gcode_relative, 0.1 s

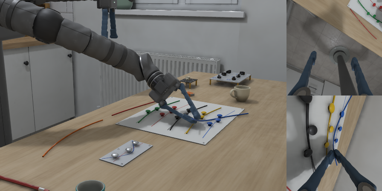R 818 -156 832, 73 -45 -52, 62 13 77, 0. L 442 216 1033, 0 0 -100, 0 -100 0, 124. Camera 845 -1128 1165, -18 95 -26, 98 19 1

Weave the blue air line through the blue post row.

T1 G91 G1 X8.0 Y-2.4 Z1.1 A-0.8 B0.2 C1.6 S0.0
